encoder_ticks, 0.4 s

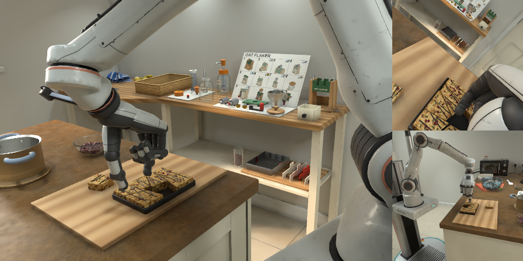R joints -41 18 105 -62 90 100, 510 221 83, 0 0 -100, 34 -94 0, 35, tips 21 28 177, 21 106 178, 9 61 104, -14 57 93, -31 57 82. Torso joints 530. Base. Camera -170 523 430, 78 -54 -32, -58 -81 -5
1578,2251,3245,1344,3067,3186,35,21,28,177,21,106,178,9,61,104,-14,57,93,-31,57,82,530,0,0,2048

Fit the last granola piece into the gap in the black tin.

1624,2391,3043,1320,3073,3076,35,21,27,177,21,105,178,8,62,105,-14,57,93,-30,56,84,530,0,0,2048
